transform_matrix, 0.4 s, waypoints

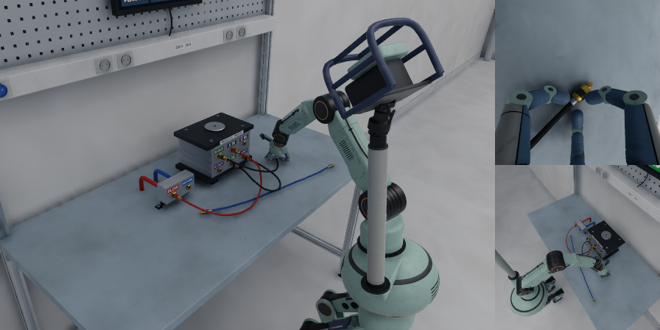R 554 -329 16, 31 -47 -82, -50 -82 28, 26, tips 0 -21 133, 18 11 132, -18 11 133. Base. Camera -280 1257 1009, 46 -73 -51, -83 -55 4
matrix: 0.809 -0.500 0.309 0.554 -0.326 -0.818 -0.473 -0.329 0.490 0.282 -0.825 0.016; gripper: 0.026; thumb: 0.000 -0.021 0.133; index: 0.018 0.011 0.132; middle: -0.018 0.011 0.133
base: 0.000 0.000 0.000

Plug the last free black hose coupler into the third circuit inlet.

matrix: 0.809 -0.498 0.313 0.556 -0.322 -0.820 -0.473 -0.333 0.492 0.282 -0.824 0.007; gripper: 0.013; thumb: 0.000 -0.013 0.133; index: 0.016 0.010 0.133; middle: -0.010 0.006 0.132
